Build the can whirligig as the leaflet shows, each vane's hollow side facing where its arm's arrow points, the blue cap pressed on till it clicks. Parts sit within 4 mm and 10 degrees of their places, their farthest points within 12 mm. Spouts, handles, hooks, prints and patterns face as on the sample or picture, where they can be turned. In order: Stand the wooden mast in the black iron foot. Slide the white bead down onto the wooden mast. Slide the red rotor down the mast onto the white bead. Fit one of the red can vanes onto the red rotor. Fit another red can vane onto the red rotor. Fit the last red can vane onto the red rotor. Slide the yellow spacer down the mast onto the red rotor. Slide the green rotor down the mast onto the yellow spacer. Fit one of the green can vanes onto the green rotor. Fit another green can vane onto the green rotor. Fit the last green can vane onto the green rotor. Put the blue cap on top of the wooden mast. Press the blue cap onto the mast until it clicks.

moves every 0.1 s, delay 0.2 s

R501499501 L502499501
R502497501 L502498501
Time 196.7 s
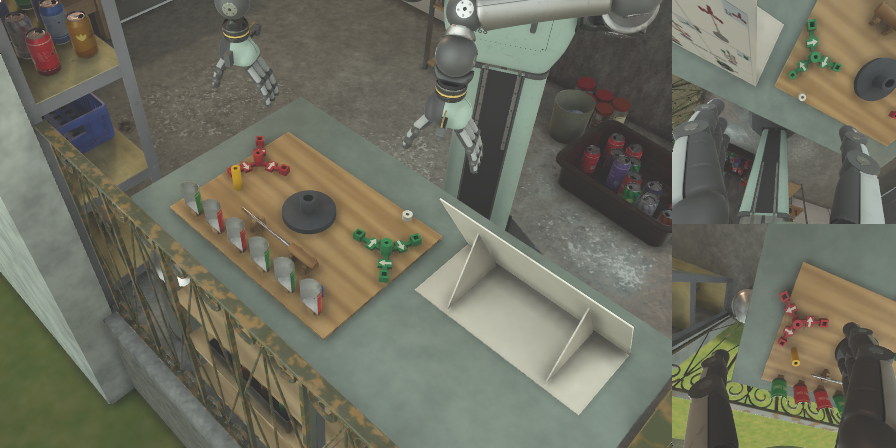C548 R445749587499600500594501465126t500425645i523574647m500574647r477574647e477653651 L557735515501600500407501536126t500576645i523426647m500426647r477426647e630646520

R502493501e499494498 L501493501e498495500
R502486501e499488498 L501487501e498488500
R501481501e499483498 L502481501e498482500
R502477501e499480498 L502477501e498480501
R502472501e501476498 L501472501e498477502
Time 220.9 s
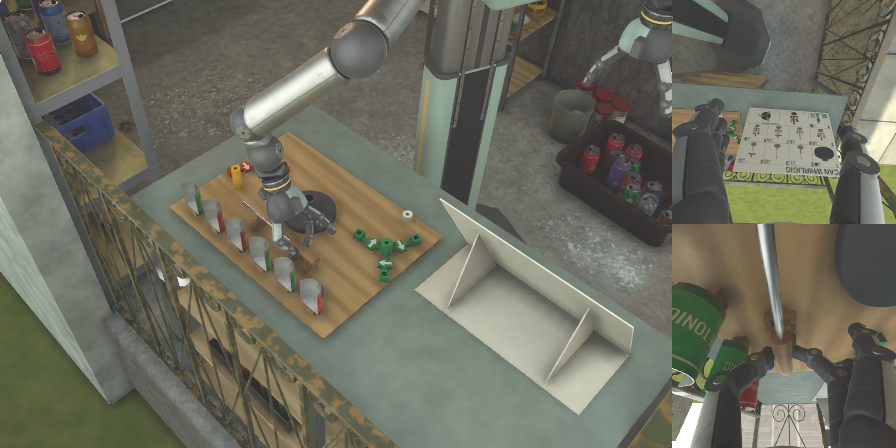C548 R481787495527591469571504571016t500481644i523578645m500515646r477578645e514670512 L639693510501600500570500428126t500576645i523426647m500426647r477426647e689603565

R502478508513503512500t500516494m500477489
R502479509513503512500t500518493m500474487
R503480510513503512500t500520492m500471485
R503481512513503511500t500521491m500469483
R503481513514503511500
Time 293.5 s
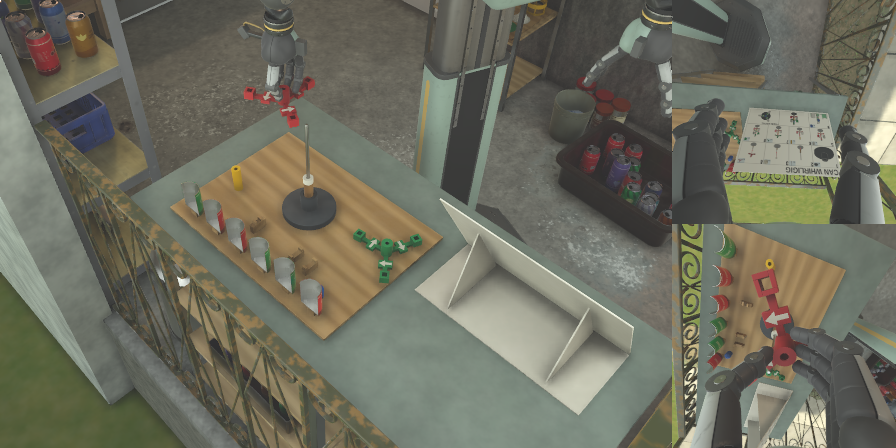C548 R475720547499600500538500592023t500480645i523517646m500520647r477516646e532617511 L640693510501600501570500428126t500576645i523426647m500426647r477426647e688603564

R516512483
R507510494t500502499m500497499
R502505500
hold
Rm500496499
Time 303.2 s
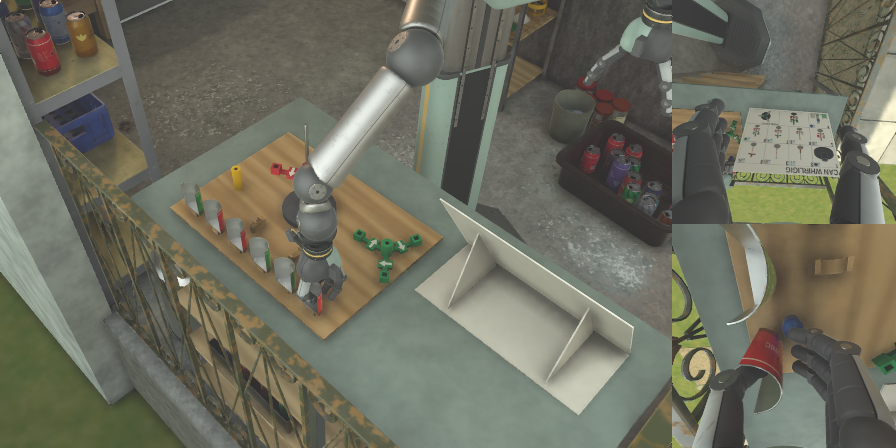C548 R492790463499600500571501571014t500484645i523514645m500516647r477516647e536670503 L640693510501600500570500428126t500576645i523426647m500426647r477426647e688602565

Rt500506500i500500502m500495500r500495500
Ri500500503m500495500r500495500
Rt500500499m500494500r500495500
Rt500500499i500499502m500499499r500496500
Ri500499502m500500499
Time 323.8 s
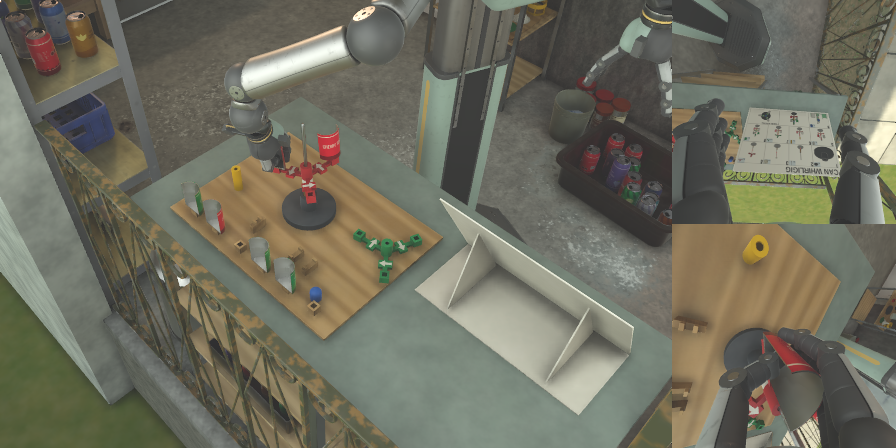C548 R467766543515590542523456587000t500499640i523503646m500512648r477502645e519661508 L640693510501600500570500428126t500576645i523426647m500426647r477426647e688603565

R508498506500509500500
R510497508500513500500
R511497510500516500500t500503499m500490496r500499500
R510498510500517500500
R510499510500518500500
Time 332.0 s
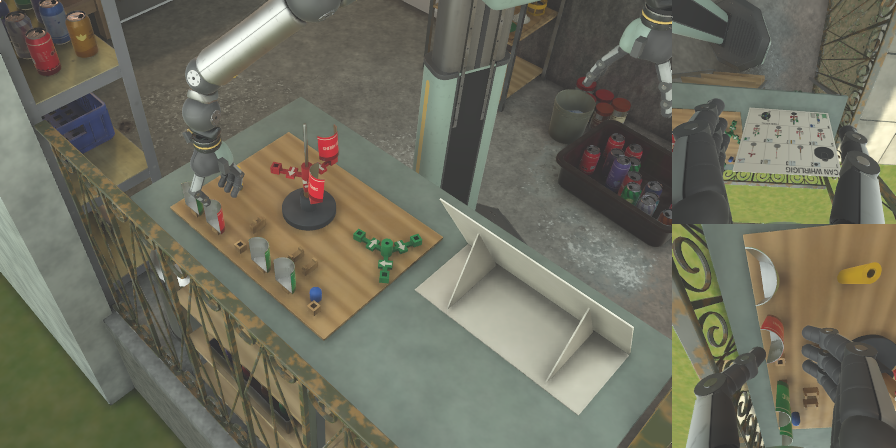C548 R434773521500600500571500570041t500469645i523529647m500529647r477529647e492652527 L640693510501600500570500428126t500576645i523426647m500426647r477426647e689603565

R500525500t500505500i500495500m500495500r500495500
R500520501500500501500t500505500i500495500m500495500r500495500e498519504
R501513501t500505500i500495500m500495500r500495500e504521497
R497508500499500502500t500505500i500495500m500495500r500495500e509526494
R496506499t500505500i500495500m500495500r500495500e514537493
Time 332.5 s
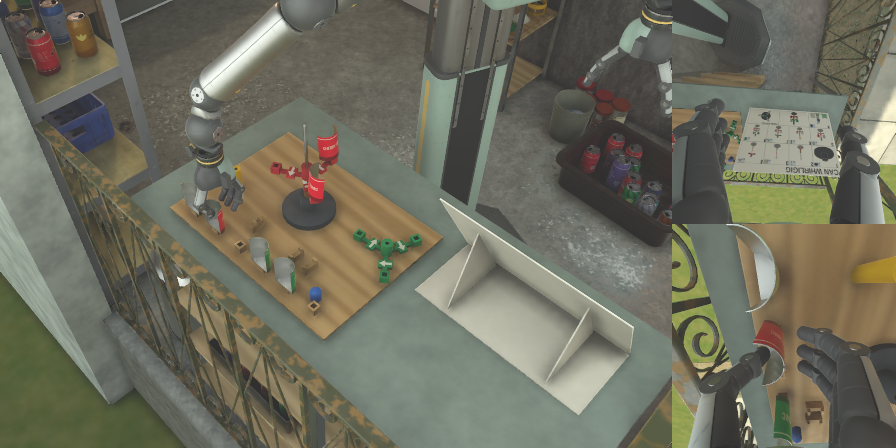C548 R434784521500600500570500571029t500475645i523523646m500522647r477522647e490659530 L639693510501600500570500428126t500576645i523426647m500426647r477426647e689603565

R504510502500500499500t500505500i500495500m500495500r500495500e513541497
R508513505t500505500i500495500m500495500r500495500e507530502
R504509505500500499500t500505500i500495500m500495500r500495500e501517505
R501503502t500505500i500495500m500495500r500495500
R501500501t500505500i500495500m500495500r500495500
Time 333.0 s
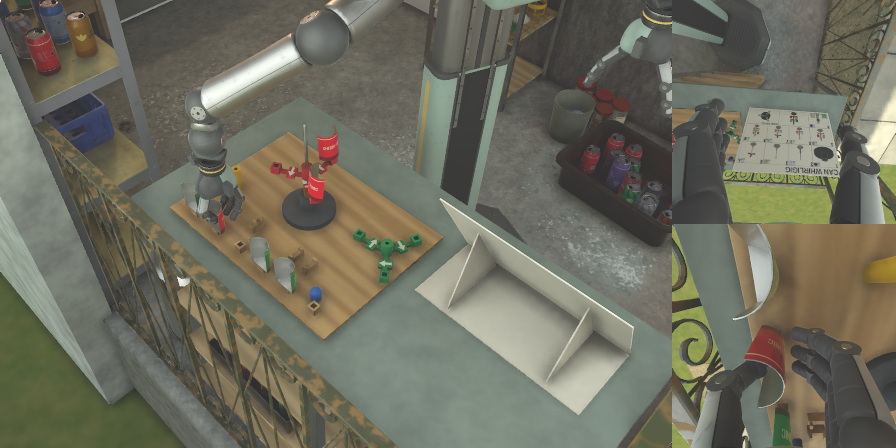C548 R434789520499600500570501571016t500482645i523516647m500515647r477516647e496676528 L640693509501600500570500428126t500576645i523426647m500426647r477426647e689603565

Rt500505500i500495500m500495500r500495500
Rt500505500i500495500m500495500r500495500
Rt500505500i500495500m500495500r500495500
Rt500501500i500498500m500499500r500499500
Rt500503498i500499499m500497498r500499499
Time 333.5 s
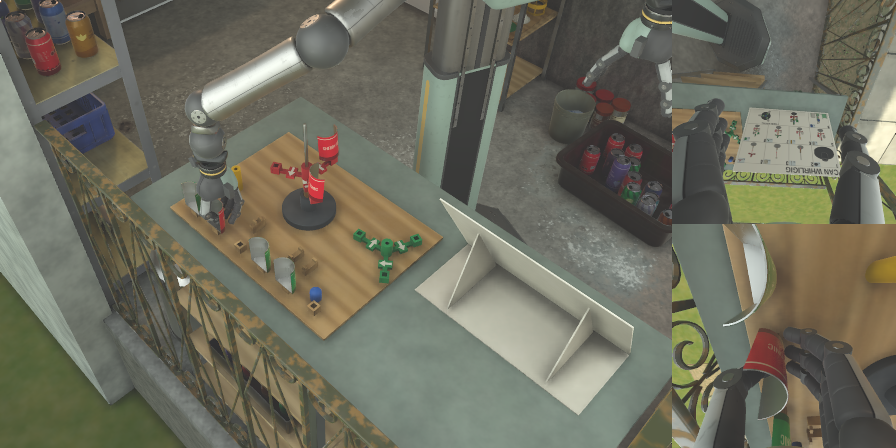C548 R434791521500600500570501571002t500488645i523509647m500508647r477508647e496677528 L640693510501600500570500428126t500576645i523426647m500426647r477426647e689602564

Rt500507496i500498498m500495497r500497498
Rt500510495i500497498m500494497r500496498
hold
R501498502i500498499m500493497r500497499
hold
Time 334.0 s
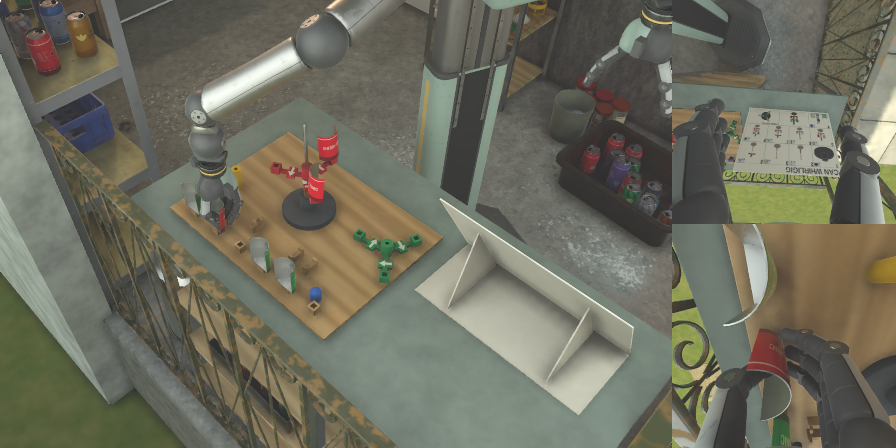C548 R434792521500600500570501571000t500491644i523504645m500507647r477503645e496677528 L640693510501600500570500428126t500576645i523426647m500426647r477426647e689602564

Rt500507497m500492497
hold
R502495502i500499500
R501491502
R502486501t500508497
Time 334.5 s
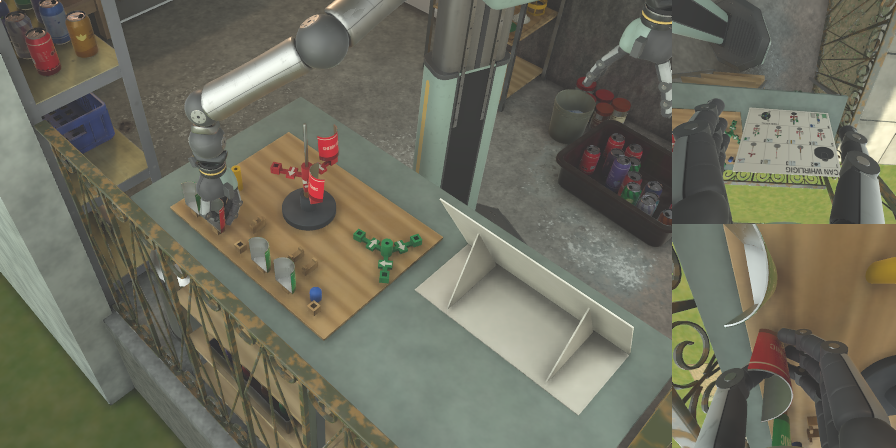C548 R434791521500600500570501571000t500492644i523503644m500507647r477501644e496677528 L640693510501600500570500428126t500576645i523426647m500426647r477426647e689602565

R502482501
R505476503500499500500e509491488
R509468507500498500500m500491496
R516462511501495499500i500499500m500490496
R520458514502490498500
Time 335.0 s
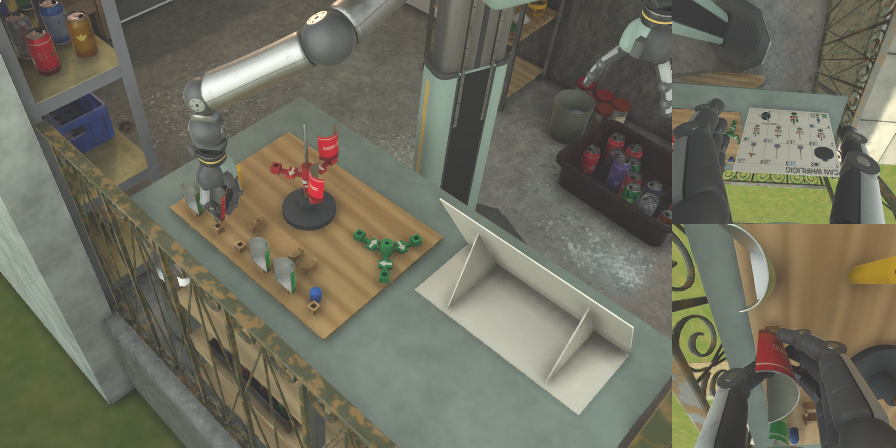C548 R435783522500600500570501572000t500493644i523502644m500508647r477501644e499673524 L640693510501600500570500428126t500576645i523426647m500426647r477426647e689603565

R523457516502486498500e518476482
R525458517502486498500e516465484
R527461520502486498500e516463486
R530465522503485497500e518464488
R534474524503485497500e521473488
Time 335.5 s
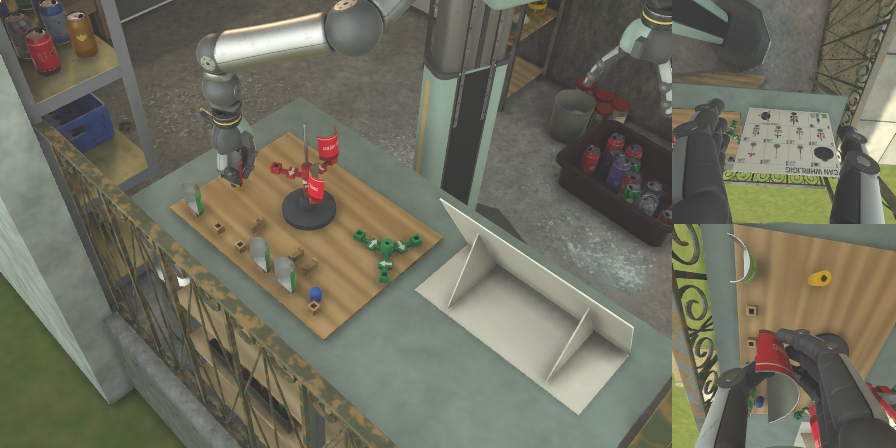C548 R447760529501600503553497585000t500493644i523501644m500508647r477501644e510660513 L640693510501600501570500428126t500576645i523426647m500426647r477426647e689602565

R537484526503486498500e522481490
R533498524502488499500e518489492
R526512519502491499500e510502496
R516517512e504508498
R506515506501499499500e500508499
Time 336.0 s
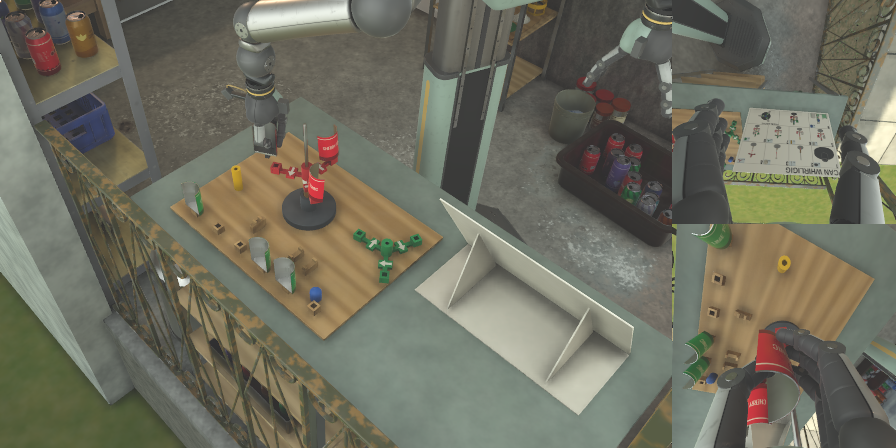C548 R465752542503600508530492595000t500493644i523501644m500508647r477501644e521647507 L640693510501600501570500428126t500576645i523426647m500426647r477426647e688603565

R501509503e499507500
Re500504500
hold
hold
hold
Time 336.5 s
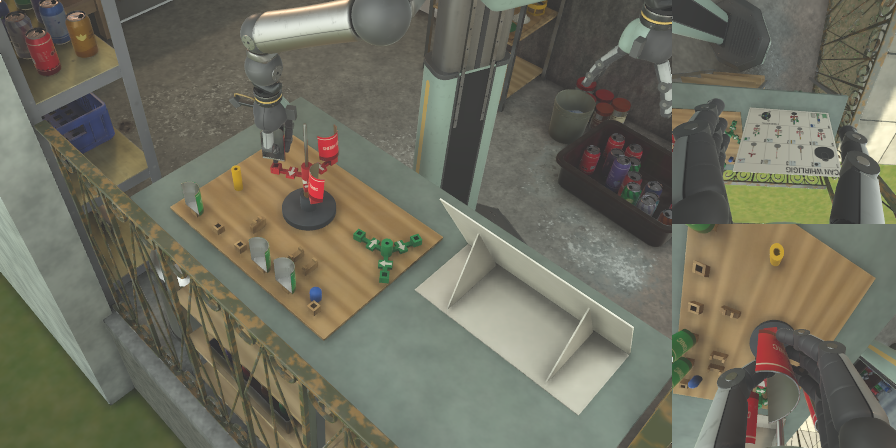C548 R467757544504600509528490596000t500493644i523501644m500508647r477501644e521650507 L639693510501600500570500428126t500576645i523426647m500426647r477426647e688603565

hold
hold
hold
R501499501
R501501500502500500500
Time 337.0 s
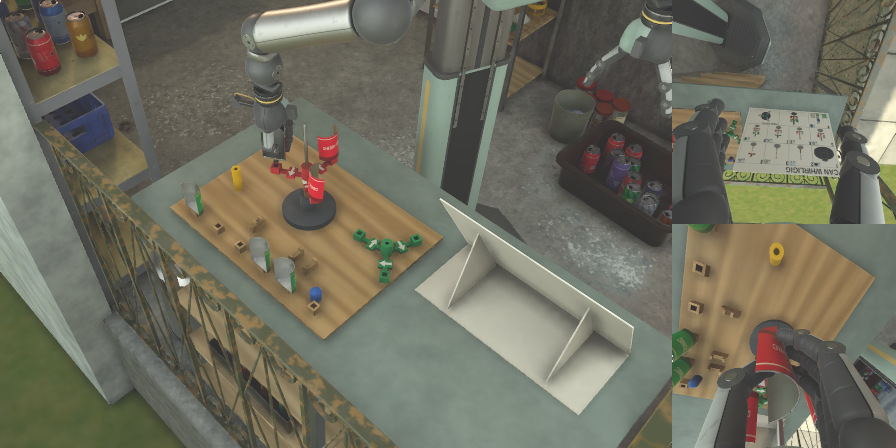C548 R468757544504599509528490596000t500493644i523501644m500508647r477501644e521650507 L640693510501600500570500428126t500576645i523426647m500426647r477426647e688603565

R500503500504500500500
R499504499504501500500t500506497m500489495r500499500
R500505499504501500500
R500505500
R499504501501500499500
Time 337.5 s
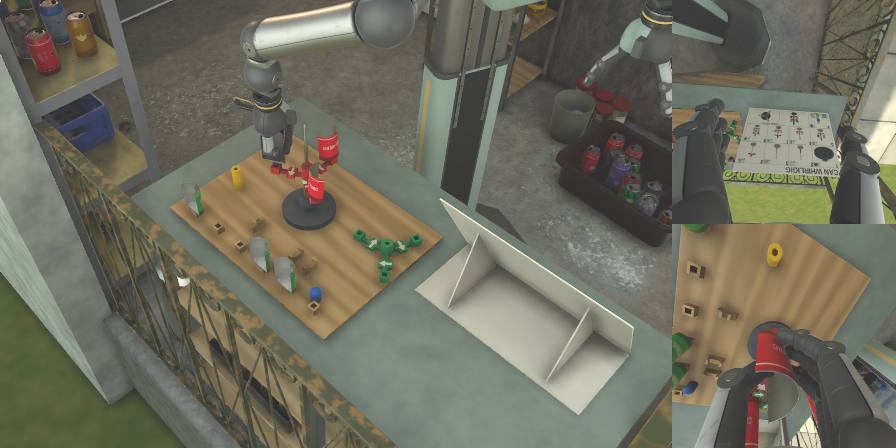C548 R467759543504599514528486595000t500493644i523501644m500508647r477501644e522651506 L640693510501600500570500428126t500576645i523426647m500426647r477426647e688603565

R499504502500500497500
R498504503500500495500
R498505501505499495500
R498505500510499495500
R499505498514499495500
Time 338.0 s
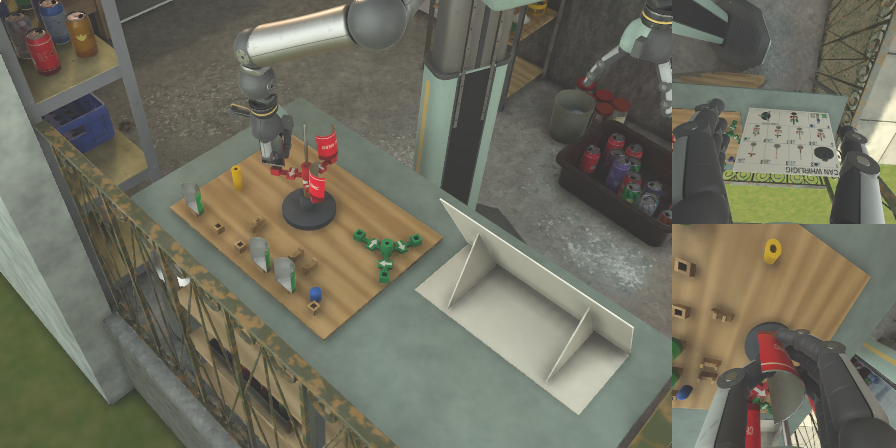C548 R467762543509598517528481594000t500493644i523501644m500508647r477500645e519653507 L640693510501600500570500428126t500576645i523426647m500426647r477426647e688603565

R500505498515500495500
R501506499512500496500
R501506501509499497500t500505499m500487495r500499499
R501507501
R501509501
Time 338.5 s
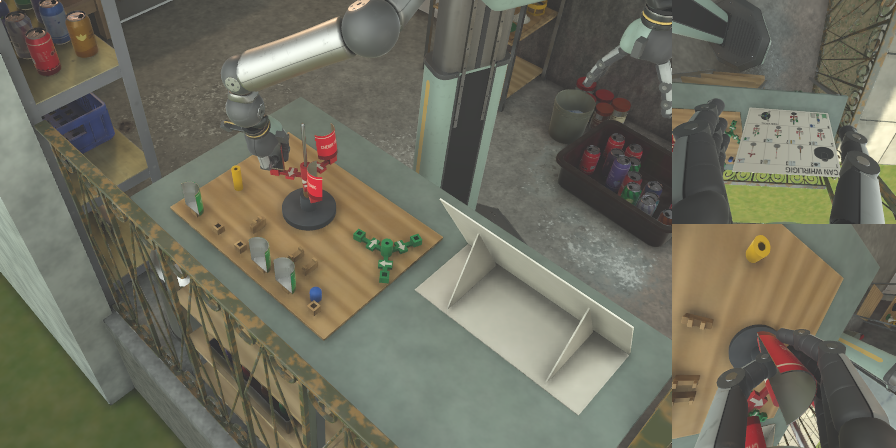C548 R466764542517591538524459588000t500494643i523501644m500509647r477500645e517657509 L640693509501600501570500428126t500576645i523426647m500426647r477426647e688603565

R501510501
R501512501t500506498m500490497r500499500
R501515501
R502517501
R502516501
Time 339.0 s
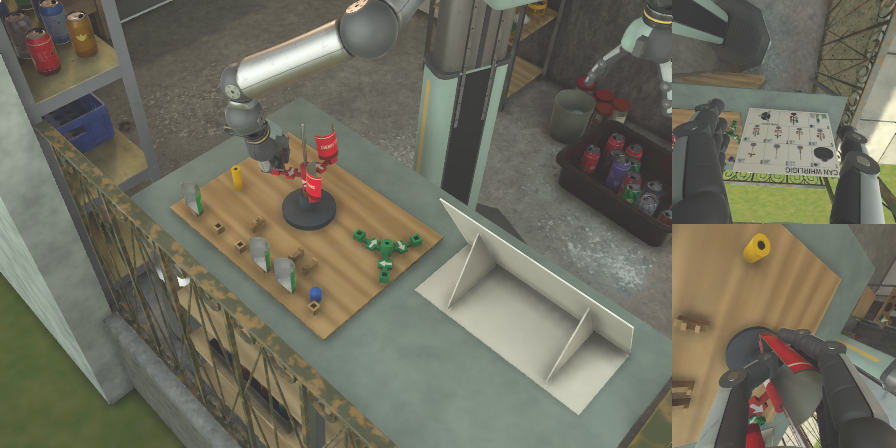C548 R466766542517589541523455587000t500498641i523502645m500512648r477502645e515660510 L640693510500600500570500428126t500576645i523426647m500426647r477426647e688603565

R502514501
R502511501
R502507501502500500500
R502504501
R503501502502500501500
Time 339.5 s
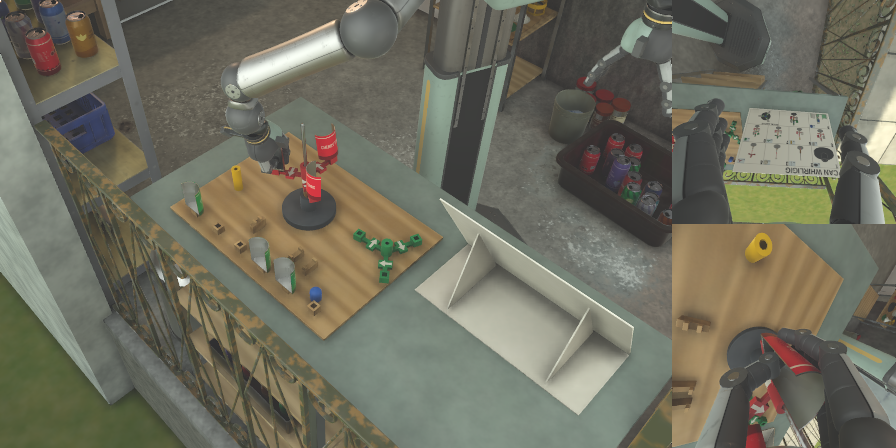C548 R466767542517590540523456587000t500499640i523503645m500514648r477502646e515660510 L640693510501600500570500428126t500576645i523426647m500426647r477426647e688603564

R503501502
hold
R502502502
hold
hold
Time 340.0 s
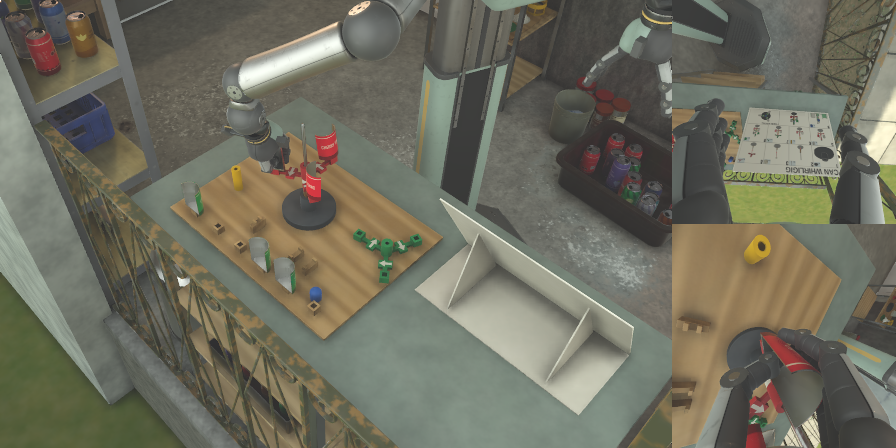C548 R466766542516590541524456586000t500498641i523503645m500512649r477502646e517659509 L640693510501600500570500428126t500576645i523426647m500426647r477426647e688603565

hold
R503501502501502500500
R504500504501504500500
R507499506501508500500
R509497507500512500500
R510498509500515499500
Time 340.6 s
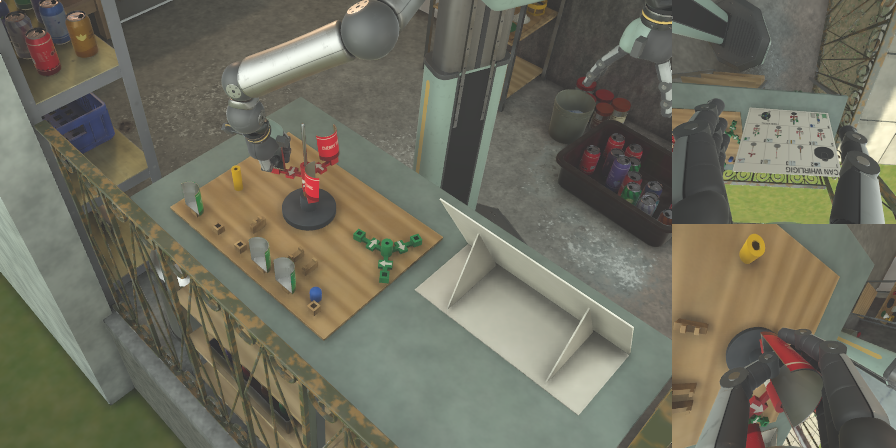C548 R467766543518589541528455585000t500498642i523503645m500511649r477502645e517659509 L640693510501600500570500428126t500576645i523426647m500426647r477426647e688603565

R509499510500517500500
R509499510500517500500
R509499510500517500500t500504498m500490496r500500499
R509499508500516500500
R508499507500514500500
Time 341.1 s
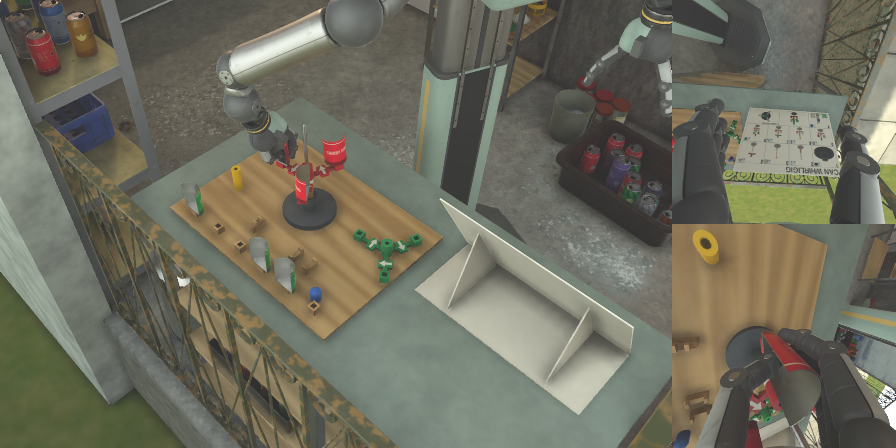C548 R471765548529589535551455573000t500497642i523503645m500511649r477502645e510655512 L640693510501600500570500428126t500576645i523426647m500426647r477426647e688603565

R506500505500510499500
R505500503499506499500
hold
R502499501500501500500
R502499500500500500500r500500501
